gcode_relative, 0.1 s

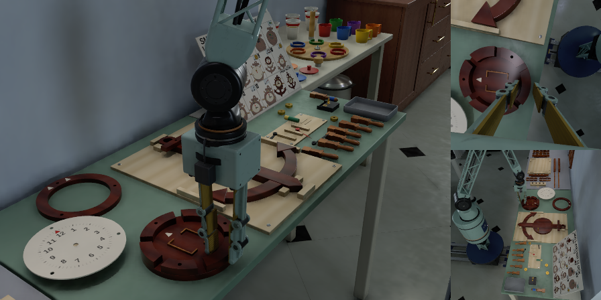R 516 272 35, 0 0 -100, -100 -5 0, 42. Base. Camera 34 898 657, 53 -71 -46, -80 -60 -1

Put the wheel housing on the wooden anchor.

G4 P0
